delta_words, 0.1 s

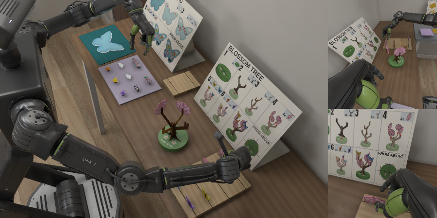R 235 1062 690, -23 83 50, 92 2 40, 13, tips 15 27 124, 15 67 125, 6 43 74, -10 40 66, -22 39 60. L -102 891 1077, -26 88 -39, -86 -3 50, 29, tips 15 -17 124, 15 -77 126, 6 -43 74, -10 -40 66, -21 -39 59. Base. Camera 1144, 0 76 65, 100 0 0

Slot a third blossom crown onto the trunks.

R left 3 down 14 away 5 tipnear 1 cw 1 close 6t500504500i500495500m500500500r500500500l500500500 L right 0 open 1t500500500i500500500m500500500r500500500l500500500
